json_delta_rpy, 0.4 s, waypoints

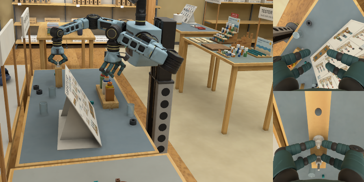R 545 -238 128, 0 0 -100, -100 -1 0, 11, tips 19 -13 109, 19 14 109, -19 13 107, -19 -12 107. L 289 408 249, 0 0 -100, 75 66 0, 33, tips 19 25 109, 19 -25 109, -19 -24 109, -19 25 109. Base. Camera 549 1826 728, -24 -90 -35, -97 24 5

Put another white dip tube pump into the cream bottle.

{"right": {"position": {"x": -0.1, "y": -0.1, "z": 6.5}, "grip": 0.00, "thumb": {"thumb_x": 0.0, "thumb_y": 1.9, "thumb_z": -1.2}, "index": {"index_x": 0.0, "index_y": -4.8, "index_z": -1.8}, "middle": {"middle_x": 0.0, "middle_y": -0.8, "middle_z": -0.6}, "ring": {"ring_x": 0.0, "ring_y": 2.4, "ring_z": -0.3}}, "left": {"position": {"x": 0.1, "y": 0.0, "z": 0.0}, "thumb": {"thumb_x": 0.0, "thumb_y": 0.1, "thumb_z": 0.0}, "index": {"index_x": 0.0, "index_y": 0.2, "index_z": -0.1}, "middle": {"middle_x": 0.0, "middle_y": 0.4, "middle_z": 0.3}, "ring": {"ring_x": 0.0, "ring_y": 0.2, "ring_z": 0.1}}}
